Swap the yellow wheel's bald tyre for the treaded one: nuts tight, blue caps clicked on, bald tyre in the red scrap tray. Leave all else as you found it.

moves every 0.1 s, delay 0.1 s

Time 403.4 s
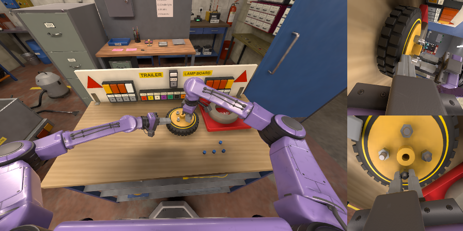C548 R522626354500600500557500582016e588579304 L496627354585536538533407515000e385585283 E499548

R496501499499568500500e499483500
R495501500500568500500e497485501
R495501501500568500500e497481500
R495501502500568501500e497483500
R495500503500564501500e496484500
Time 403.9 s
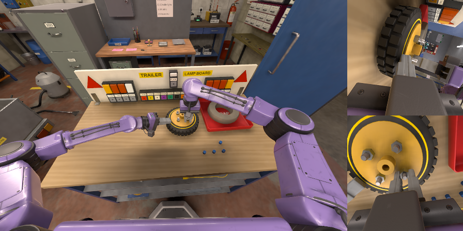C548 R520626353500600500600500499016e588571304 L496627354585536538533407515000e385585283 E499548

R497500503500544500500
R499500502500518500510
R501500501500481501506
R502500500500452501500e506514499
R504501500500435500500
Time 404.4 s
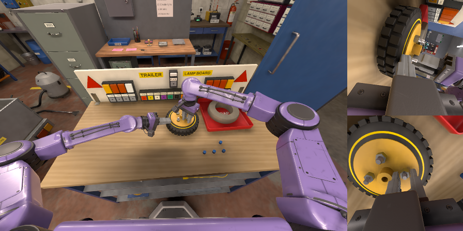C548 R519626353500600500580500440022e587567304 L496627354585536538533407515000e385585283 E499548

R504501500500430500500e504521500
R505501502500429500500e503519500
R505501502500429500500e501521500
R504501504500429499500e499518500
R503501504500430499500e499519499
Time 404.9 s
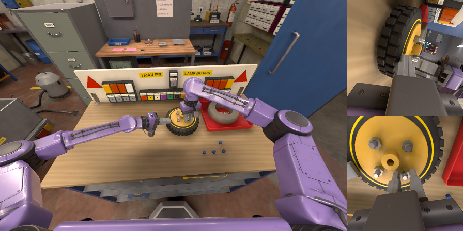C548 R521626353499600500591501542022e588575304 L496627354585536538533407515000e385585283 E499548

R502501505500430500500e497518500
R502501505500429500500e496519500
R501501505500429500500e494519500
R499501505500429500500e492518500
R498501505500429500500e491517500
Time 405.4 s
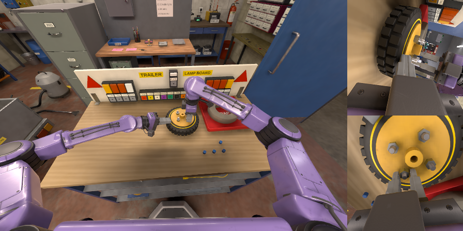C548 R522626355500600500501500600022e587584303 L496626354585536538533407515000e385585283 E499548

R498501505500433500500e491516500
R498501504500454500500e493512500
R499501502500482500478
R501501500500519500500
R502500499500548500500e508487500
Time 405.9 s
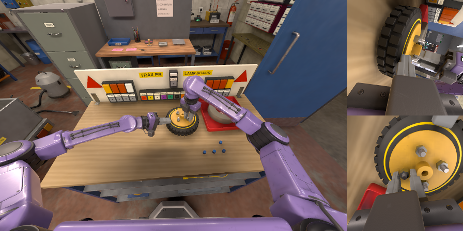C548 R522626356500600500426500568017e584590304 L496626354585536538533407515000e385585283 E499548

R502500498500566500500e509483500
R501500497500571500500e508483500
R500500497500571499500
R499501497500571500500e506481500
R498501497500571500500e504483500
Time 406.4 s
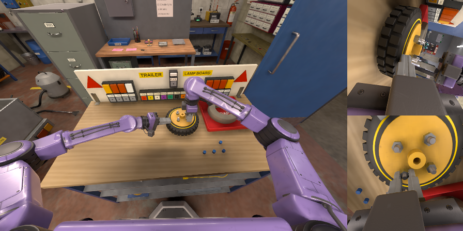C548 R522626355500600500510500600016e587583304 L495627354585536538533407515000e385585283 E499548

R497501497500571500500
R497501498499570500500e501481501
R496501499499570500500e498484501
R496501500499571500500e497485501
R495501500500571500500e496482501
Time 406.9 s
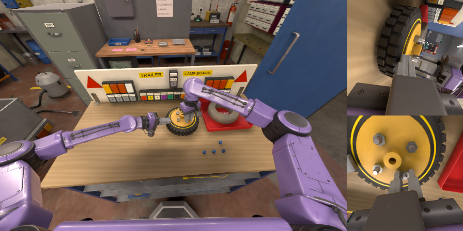C548 R521626354500600500589500545016e588575304 L496627354585536538533407515000e385585283 E499548

R495501501500571500500e496480500
R496501502500567501500e496482500
R497501502500546501500e497488500
hold
hold
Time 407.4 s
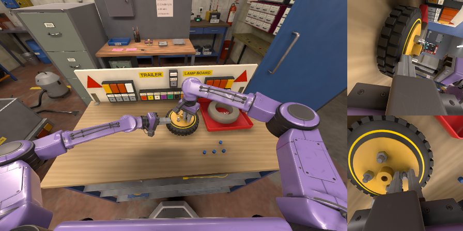C548 R519626354500600500578500437016e586567304 L496626354585536538533407515000e385585283 E499548

hold
R499500501500500500500
hold
hold
R501500500500474500510e503508500
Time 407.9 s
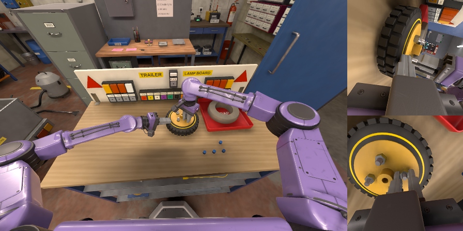C548 R519626354500600500574500433016e586566304 L495627354585536538533407515000e385585282 E499548

R502500499500449500506
R504501499500432500500e507520499
R502501499499428500500e505521499
R504501502499428500500
R505500503500429500500e501518500
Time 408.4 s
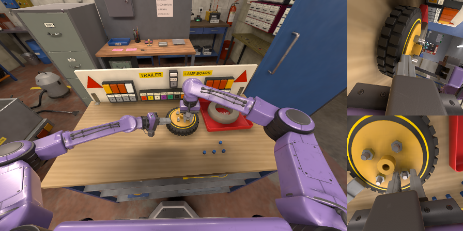C548 R520626353500600500600500510022e588572304 L496627354585536538533407515000e385585283 E499548

R505501504500430500500e501521499
R504501504500430500500e500521499
R502501505500429500500e498519499
R501501505500429500500e495519500
R500501505500429500500e494518500
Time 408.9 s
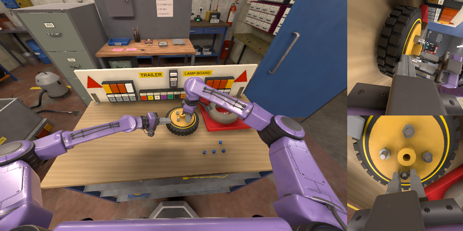C548 R522626354500600500534500594022e588581303 L496627354585536538533407515000e385585283 E499548

R500501505500429499500e493517500
R499501506500429500500e491517500
R498501505500434500500e490517500
R498501504500454500500
R499501502501482500478
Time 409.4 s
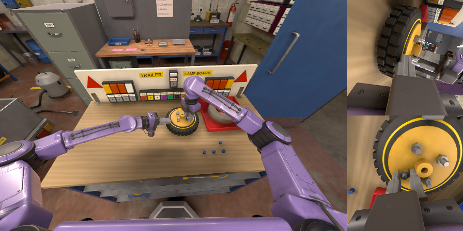C548 R522626356500600500440500580022e584589304 L496627354585536538533407515000e385585283 E499548

R501501500501519500500
R502501498500548500500e508488500
R502501497500565500500
R501501497500570500500e508484500
R500501496499571500500
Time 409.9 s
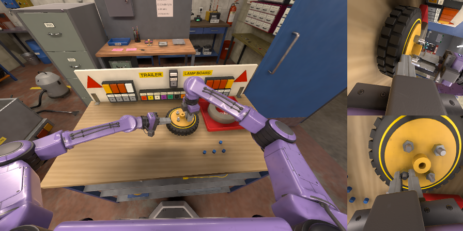C548 R522626356500600501476499597016e586586304 L496626354585536538533407515000e385585283 E499548

R499501496499571500500e505482500
R498501497499571500500e505483499
R497501497499571500500
R497501498499571500500e501483500
R496501498500571500500
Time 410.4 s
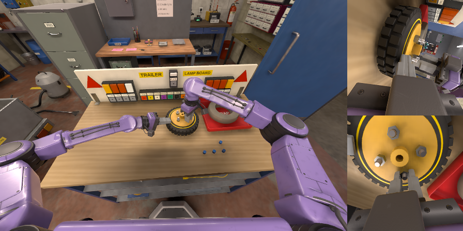C548 R522626354500600500570500572016e588578304 L495626354585536538533407515000e385585283 E499548

R496501499500571501500e498484501
R495501500500571501500e498482500
R495501501500571501500e497484500
R496501502500566501500e495484501
R497501502500545501500e497489500
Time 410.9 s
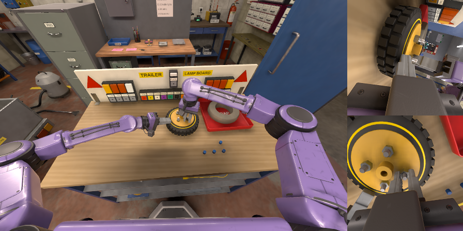C548 R520626353500600500591500458016e587569304 L496627354585536538533407515000e385585283 E499548

R499501501500518500510
R501501500500482500506e502506500
R502500500500452500500
R504500500500435501500e507518499
R504500501500430500500e504521500
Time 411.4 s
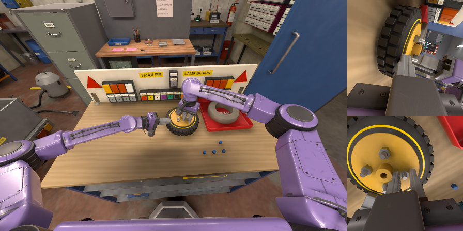C548 R520626353500600500594500466022e587568304 L496627354585536538533407515000e385585283 E499548

R505501501500429500500e504521500
R504501503500429500500e502520499
R504501504500429500500e501518499
R503501504500429500500e498519500
R502501504500429499500e496519500
